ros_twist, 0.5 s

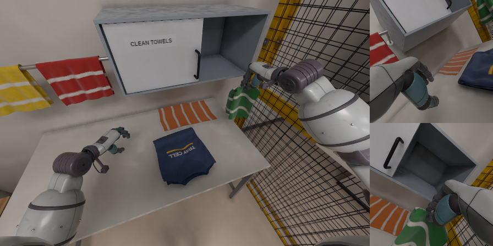R 710 -303 425, 47 10 -88, 86 16 48, 1, tips 22 41 154, 31 62 155, 4 63 155. L 531 326 183, 45 -11 -89, -86 21 -46, 49, tips 22 -23 153, 30 -93 154, 6 -93 155. Base. Head 0 46. Camera 116 0 764, 69 0 -72, 0 -100 0

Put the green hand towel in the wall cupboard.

right_twist: {linear: {x: 0.134, y: 0.010, z: 0.125}, angular: {x: 0.05, y: -0.30, z: 0.00}}
right_gripper: {position: 0.000}
right_thumb: {thumb_x: 0.000, thumb_y: 0.000, thumb_z: 0.000}
right_index: {index_x: 0.000, index_y: 0.000, index_z: 0.000}
right_middle: {middle_x: 0.000, middle_y: 0.000, middle_z: 0.000}
left_twist: {linear: {x: 0.000, y: 0.000, z: 0.000}, angular: {x: 0.00, y: 0.00, z: 0.00}}
left_gripper: {position: 0.049}
left_thumb: {thumb_x: 0.000, thumb_y: 0.000, thumb_z: 0.000}
left_index: {index_x: 0.000, index_y: 0.000, index_z: 0.000}
left_middle: {middle_x: 0.000, middle_y: 0.000, middle_z: 0.000}
cmd_vel: {linear: {x: 0.000, y: 0.000}, angular: {z: 0.000}}
head: {pan: 0.00, tilt: 0.00}
